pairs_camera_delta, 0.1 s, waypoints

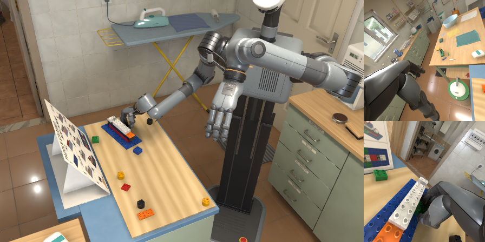R -277 23 1805, -15 81 56, -68 -50 54, 25, tips 17 25 123, 25 67 125, 6 67 124, -14 43 56. L 107 8 1057, -5 79 62, 35 -56 75, 96, tips 17 13 122, 29 -106 123, 6 -107 125, -18 -107 121. Camera 1191, 5 -79 -62

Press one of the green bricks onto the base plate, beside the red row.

R: position x=-4 y=+5 z=+1 rotation rx=+0.0 ry=-0.5 rz=-0.5 grip=-14 thumb thumb_x=+4 thumb_y=+31 thumb_z=-11 index index_x=-1 index_y=-16 index_z=-5 middle middle_x=+0 middle_y=-16 middle_z=-6 ring ring_x=+0 ring_y=+0 ring_z=+0 | L: position x=+0 y=+0 z=+0
